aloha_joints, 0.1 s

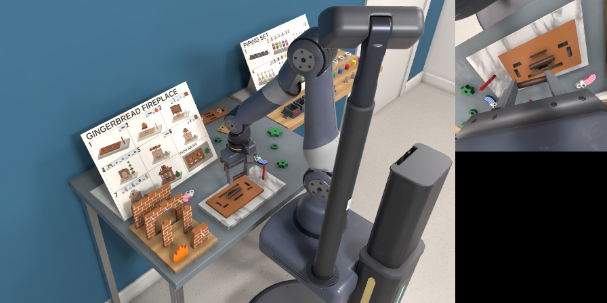R joints -12 20 119 0 42 19, 346 63 77, -1 0 -100, 12 99 0, 59. Torso joints 525. Base. Camera -394 841 1060, 55 -54 -63, -70 -71 0
[-0.215, 0.345, 2.077, -0.002, 0.727, 0.333, 0.53, 0.525, 0.000, 0.000, 0.000]

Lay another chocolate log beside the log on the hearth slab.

[-0.321, 0.330, 2.128, 0.008, 0.694, 0.345, 0.50, 0.525, 0.000, 0.000, 0.000]
